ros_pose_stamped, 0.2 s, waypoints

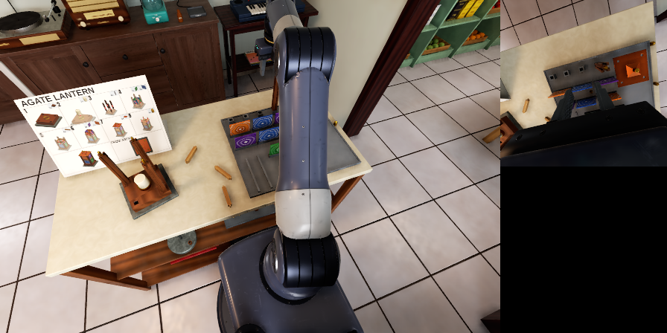R 690 -180 265, 17 1 -98, 2 -100 0, 42. Base. Camera 8 130 757, 52 -18 -84, -33 -94 0
pose: {position: {x: 0.6903, y: -0.1801, z: 0.2651}, orientation: {x: -0.996, y: -0.011, z: -0.088, w: 0.002}}
gripper: {position: 0.0416}
base: {forward: 0.0000, left: 0.0000, turn_left: 0.000}

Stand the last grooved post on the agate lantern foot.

pose: {position: {x: 0.7167, y: -0.2368, z: 0.2547}, orientation: {x: -0.996, y: 0.000, z: -0.091, w: 0.000}}
base: {forward: 0.0000, left: 0.0001, turn_left: 0.000}
